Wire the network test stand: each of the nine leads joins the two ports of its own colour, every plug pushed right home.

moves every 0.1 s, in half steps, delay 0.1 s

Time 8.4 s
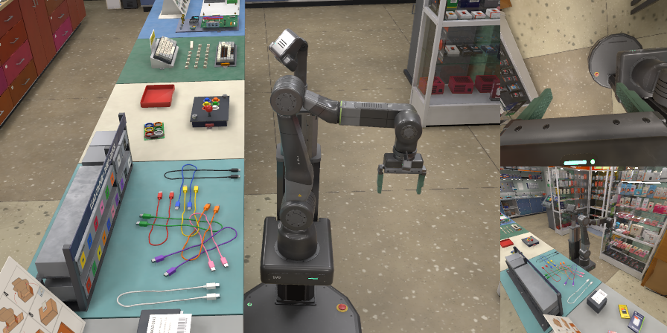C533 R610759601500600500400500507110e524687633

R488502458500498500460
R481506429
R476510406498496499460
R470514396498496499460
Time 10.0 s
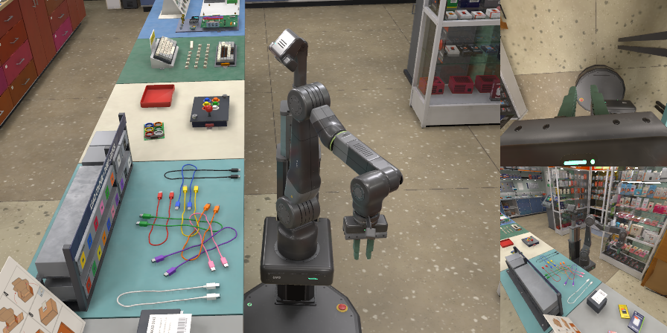C533 R566768534501600499400501497023e538688620

R396512452497496501500
R393510459497496501500
R391510467497494501500
R388510475
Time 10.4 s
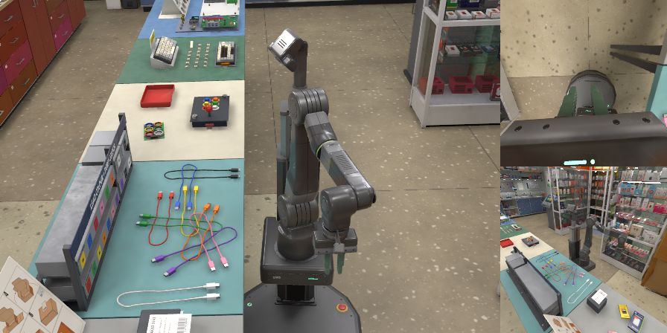C533 R544771524501600497400501493023e537688614

R387512480499496502500
R385510486497496501500
R385510492497494501500
R384510501
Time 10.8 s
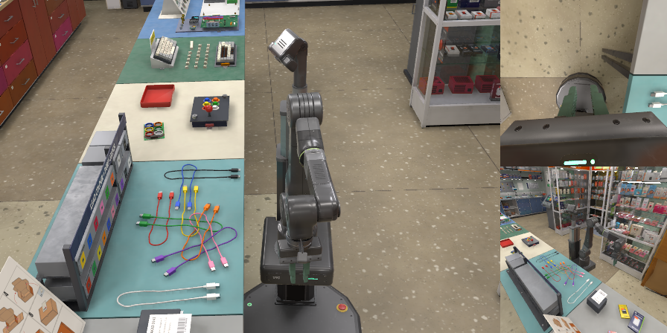C533 R520773520501600497401501490023e533689610

R386510508499496502500
R388510515499496502500
R388510523499496502500
R388510527499496502500
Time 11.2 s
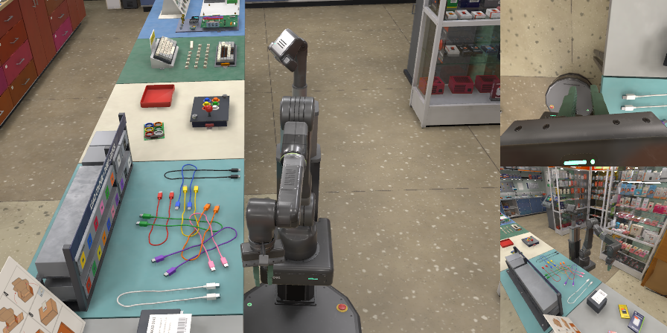C533 R496776522501600496401500487023e527690606

R389510532497496501500
R392510537498496499500
R396508542500496500500
R400508550499494502500
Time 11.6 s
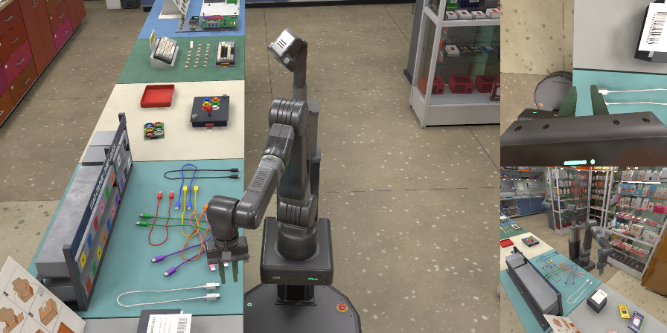C533 R472778529502600495401501484023e520691604

R404510557
R406510564499496502500
R409508567499496502500
R410508570499496502500
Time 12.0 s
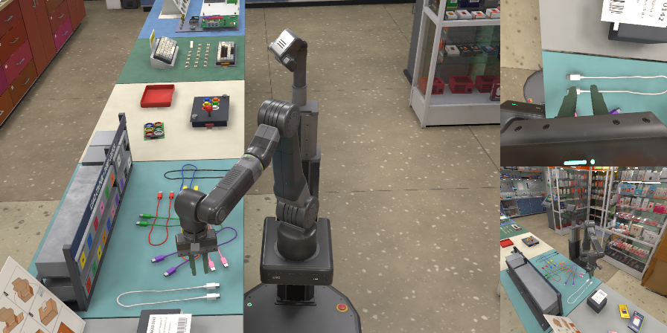C533 R451780541502600495402500480023e513692605

R414508573500496500500
R420510579500496500500
R427508584499496502500
R431508589499496502500
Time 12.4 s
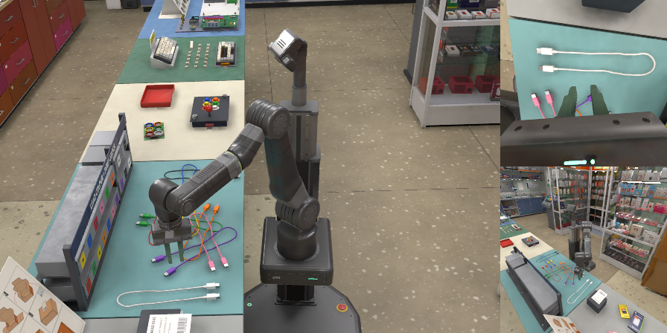C533 R433782557502600494403501477023e506693607

R437508593500496500500
R440510594500496500500
R442508595499496502500
R447508599499496502500
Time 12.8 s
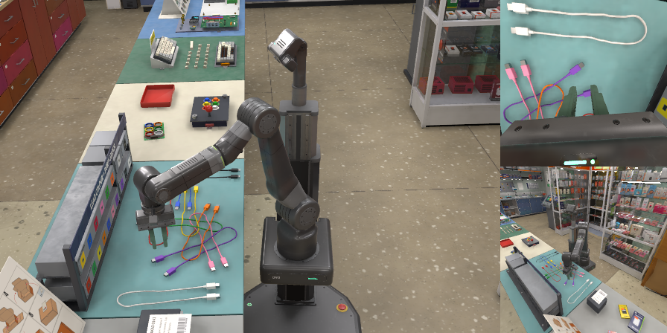C533 R419784577502600493403500474023e499694612

R452508602502496501500
R458510606502494501500
R466508600
R484504564500498500500
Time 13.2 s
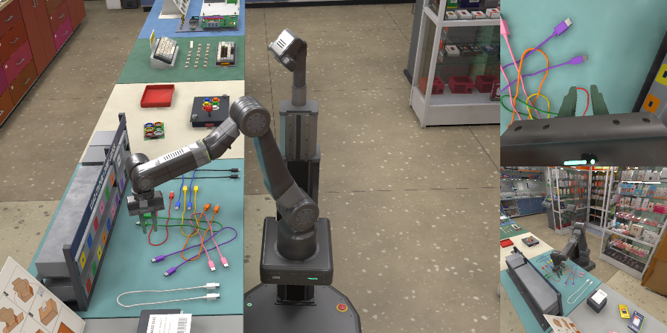C533 R409787599502600493405500470023e493696618

R497500522
hold
hold
hold
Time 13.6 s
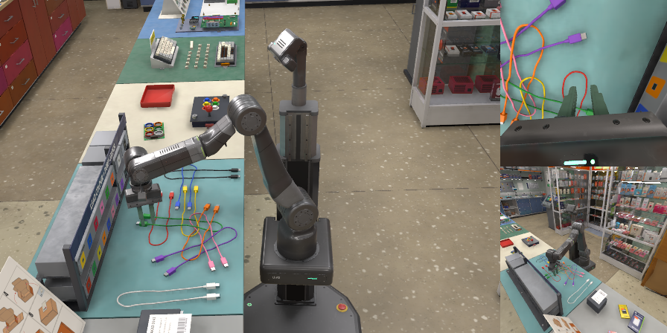C533 R407787604503600493405500470023e492696618

hold
hold
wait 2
R494502546500498500500
R485506592500496500500
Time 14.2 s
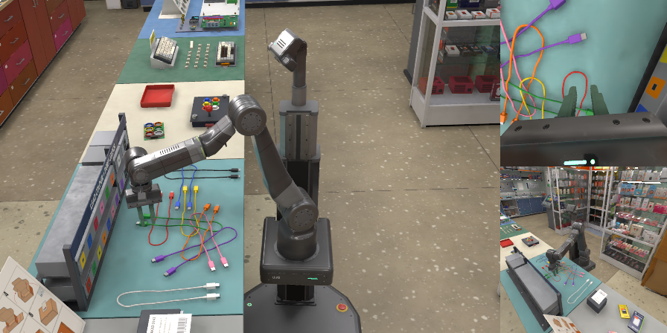C533 R407787607503600493405500469023e492696619

R480508615498496499500
R483508612497496501500
R489508612499496502500
R496508612500496500500
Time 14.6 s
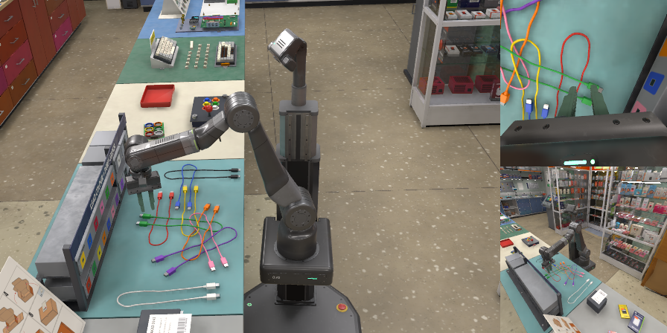C533 R403789632503600492406500466023e488697627

R504508613500496500500
R512508613500496500500
R518508613502494501500
R521508612
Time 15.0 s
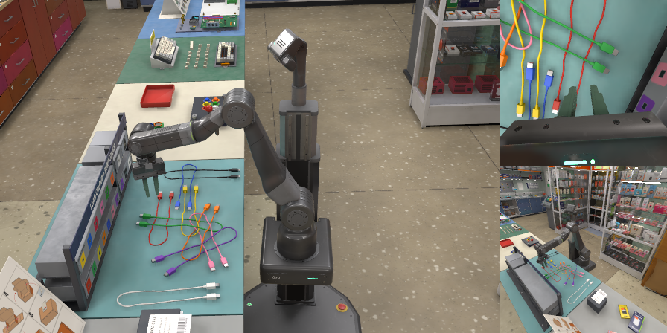C533 R405791656503600491407500463023e485698636

R523508610500496500500
R528508610500496500500
R533510607501496498500
R540508603501496498500
